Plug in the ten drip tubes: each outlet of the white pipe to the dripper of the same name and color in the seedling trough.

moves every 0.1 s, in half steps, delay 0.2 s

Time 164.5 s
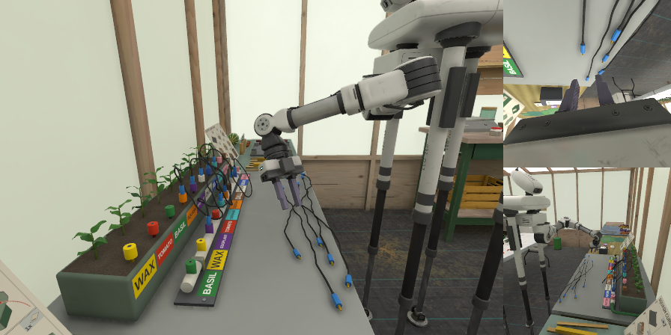C516 R523574393523583449591500541031e591497398

R500572489483522496500
R501550497489514498500
R500530500494508500500
R500514500
R500504500500502500500
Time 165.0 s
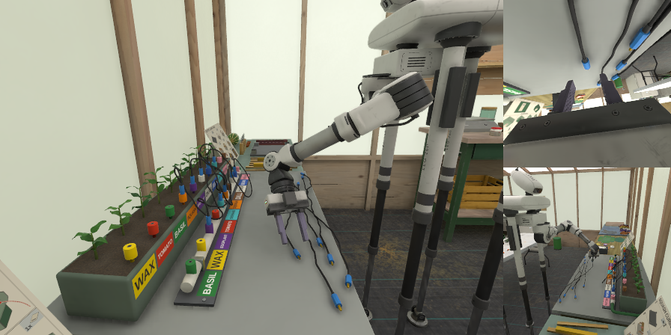C516 R524594388515572432598500521047e586505398

hold
hold
hold
R504508500500500500479
R507516502
R505524502
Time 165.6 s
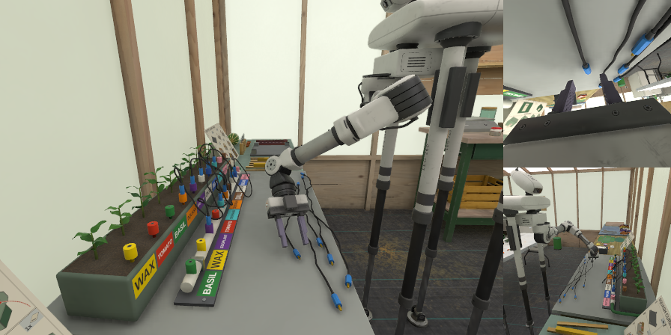C516 R524596388513571431598501519047e586506398

R501526502
R500524500
R500518500
hold
R500504500
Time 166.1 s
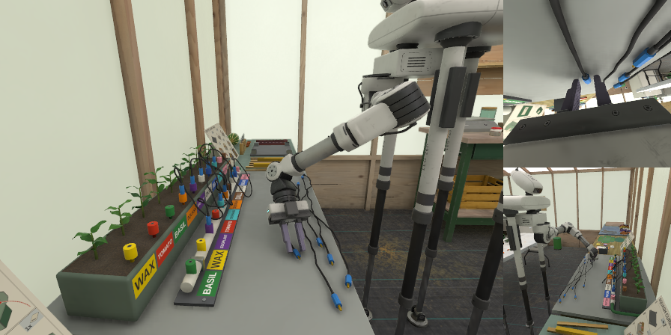C516 R525601388513571431598500519026e585510398

R500504500500500500500
R500504500500500500475
hold
hold
hold
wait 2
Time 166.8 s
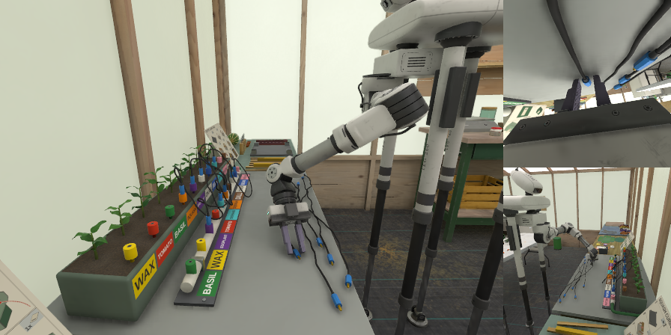C516 R525602388513571431598500519017e585510398

hold
hold
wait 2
R499484503505498502500
R495460510511496502500
R491436527521490505500
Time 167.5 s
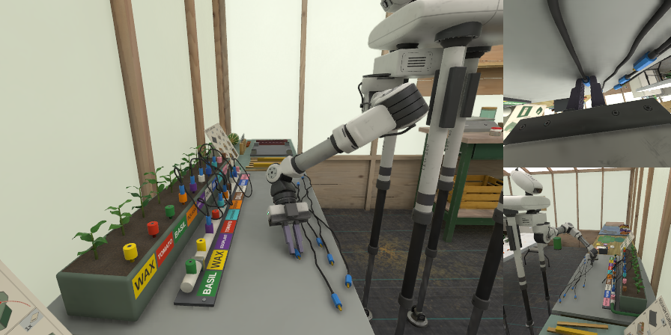C516 R525602388513571431598500519013e585510398

R487428545528486507500e522464496
R478430562533484507500e511468500
R473438572533484509500
R469448582534484511500
R468456587534482511500
